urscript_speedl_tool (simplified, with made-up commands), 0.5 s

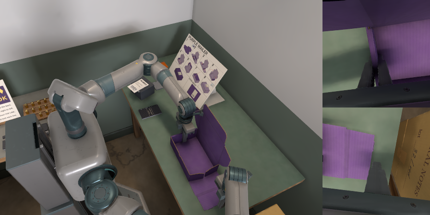R 255 1070 403, -3 100 0, 37 1 -93, 0. L 115 1100 774, 0 100 0, 36 0 -93, 9. Base. Camera 1118, 0 74 68, 100 1 0

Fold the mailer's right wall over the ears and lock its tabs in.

right: speedl(in_tool([0.000, 0.001, 0.003, 0.00, 0.00, -0.01]), a=5)
right: rq_move(255)
left: speedl(in_tool([0.000, 0.001, 0.000, 0.00, 0.00, 0.00]), a=5)
left: rq_move(255)
set_base([0.000, 0.000, 0.000])
